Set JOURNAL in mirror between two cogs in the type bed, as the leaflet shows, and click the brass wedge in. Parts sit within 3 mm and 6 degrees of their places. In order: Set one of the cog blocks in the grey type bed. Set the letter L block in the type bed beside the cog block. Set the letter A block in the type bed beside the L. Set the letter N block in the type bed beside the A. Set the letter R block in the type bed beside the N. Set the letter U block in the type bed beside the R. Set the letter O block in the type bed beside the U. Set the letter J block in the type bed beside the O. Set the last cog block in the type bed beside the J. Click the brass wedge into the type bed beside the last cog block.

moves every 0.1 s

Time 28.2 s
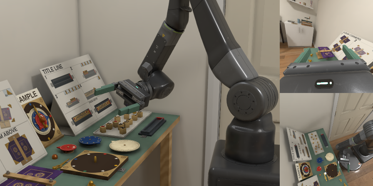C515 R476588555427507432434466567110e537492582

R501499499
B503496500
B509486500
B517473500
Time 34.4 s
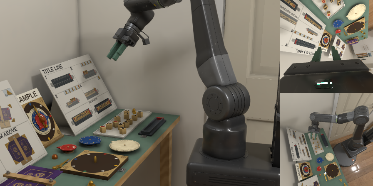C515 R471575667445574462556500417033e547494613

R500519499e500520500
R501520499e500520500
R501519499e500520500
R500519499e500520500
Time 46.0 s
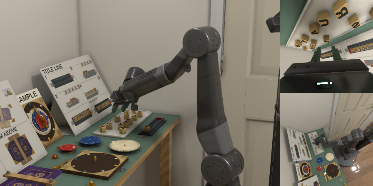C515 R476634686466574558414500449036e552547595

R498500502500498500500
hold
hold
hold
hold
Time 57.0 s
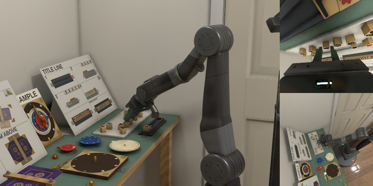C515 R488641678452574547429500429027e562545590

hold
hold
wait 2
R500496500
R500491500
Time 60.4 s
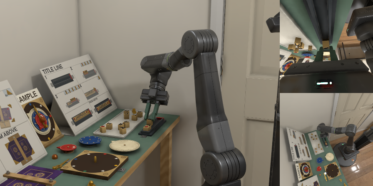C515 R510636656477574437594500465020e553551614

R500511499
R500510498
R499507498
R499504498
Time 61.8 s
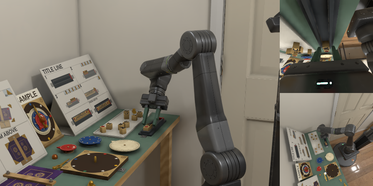C515 R510640656477574437594500465035e552552615

R500488499
R500485499
R499485499500503500500
R497487498500507500500
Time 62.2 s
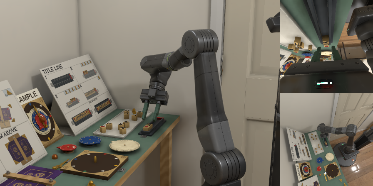C515 R509635656476574438593500464035e554551613

R492491497500516500500
R487494496500526500500
R484496495501534500500
R482499495501538500500
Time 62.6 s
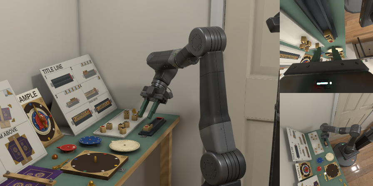C515 R504632654455575451574500432035e560547604

R481499496500540500500
R481499496500540500500
R481499495501540500500
R481500495501539500500
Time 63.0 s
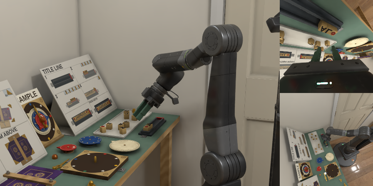C515 R495632653435575486521500402035e569544586

R483500496500536499500
R485500497500532499500
R486500497501528500500
R488501497501524500500
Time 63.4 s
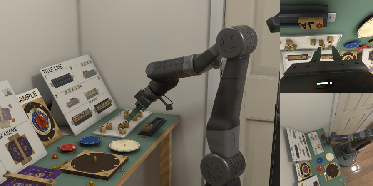C515 R488632651437575519471500404035e578544576

R489501498500521500500
R490502498500520500500
R490503498500519500500
R490504498500519501500
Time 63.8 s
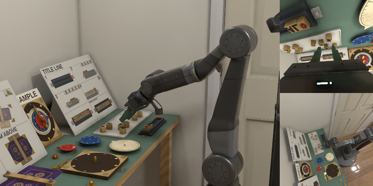C515 R484633650446576537444500417035e578544578

R492504498500516501500
R495502498501510501500
R498501500
R499500500500501500500
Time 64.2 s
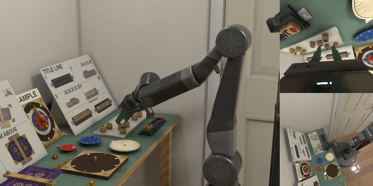C515 R481634649452575546431500428035e576544580

R500500500
hold
hold
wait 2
R500500501
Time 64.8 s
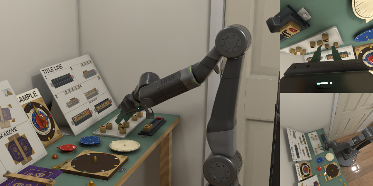C515 R481634650453575546431500428035e575544580

hold
hold
hold
R500503500
R500507500
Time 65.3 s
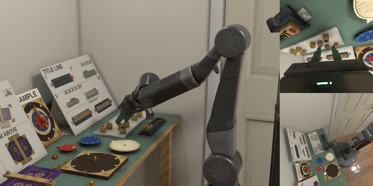C515 R481636650453575546431500428035e575544580

R500511500
R500514500
R500513500
R500511500
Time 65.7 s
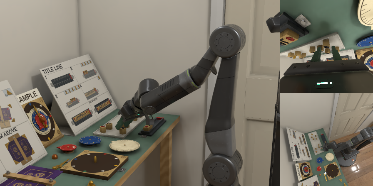C515 R481641650453575546431500428035e571544582

R500506500
R500503500
hold
hold
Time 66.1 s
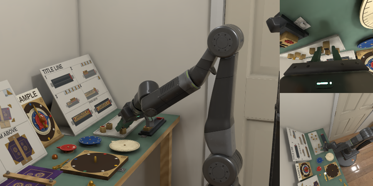C515 R481642650453575546431500428035e570544582

R500500499500501500464
hold
hold
hold
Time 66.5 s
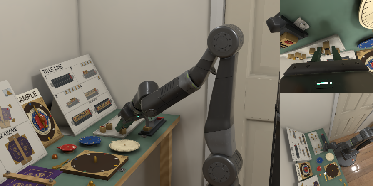C515 R481643650453575546430500428027e570544582

hold
hold
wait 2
R501496500
R501491500
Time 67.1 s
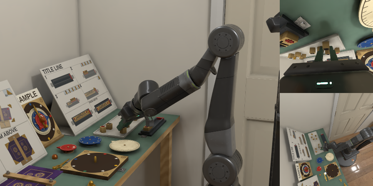C515 R481641650453575546430500428021e570544582

R500485500
R500481500
R502482500500502500500
R505486502500506500500
